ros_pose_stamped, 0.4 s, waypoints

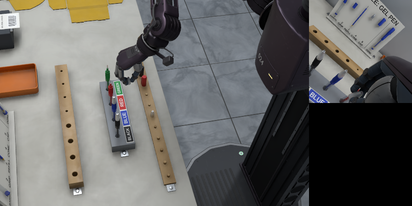R 467 -124 177, 0 0 -100, 100 -5 0, 5, tips 13 30 104, 20 48 105, 6 48 105, -9 34 51, -18 34 47. Base. Camera 670 664 1146, -21 -57 -80, -96 27 6
pose: {position: {x: 0.4666, y: -0.1244, z: 0.1771}, orientation: {x: -0.725, y: -0.689, z: 0.000, w: 0.001}}
gripper: {position: 0.0048}
thumb: {thumb_x: 0.0129, thumb_y: 0.0302, thumb_z: 0.1041}
index: {index_x: 0.0202, index_y: 0.0476, index_z: 0.1052}
middle: {middle_x: 0.0058, middle_y: 0.0475, middle_z: 0.1053}
ring: {ring_x: -0.0087, ring_y: 0.0344, ring_z: 0.0514}
little: {little_x: -0.0181, little_y: 0.0338, little_z: 0.0466}
base: {forward: 0.0000, left: 0.0000, turn_left: 0.000}

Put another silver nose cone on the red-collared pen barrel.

pose: {position: {x: 0.5116, y: -0.1566, z: 0.1740}, orientation: {x: -0.725, y: -0.689, z: 0.000, w: 0.000}}
gripper: {position: 0.0000}
thumb: {thumb_x: 0.0129, thumb_y: 0.0351, thumb_z: 0.1031}
index: {index_x: 0.0195, index_y: 0.0447, index_z: 0.1042}
middle: {middle_x: 0.0056, middle_y: 0.0452, middle_z: 0.1042}
ring: {ring_x: -0.0089, ring_y: 0.0345, ring_z: 0.0514}
little: {little_x: -0.0178, little_y: 0.0338, little_z: 0.0465}
base: {forward: 0.0000, left: 0.0002, turn_left: 0.000}
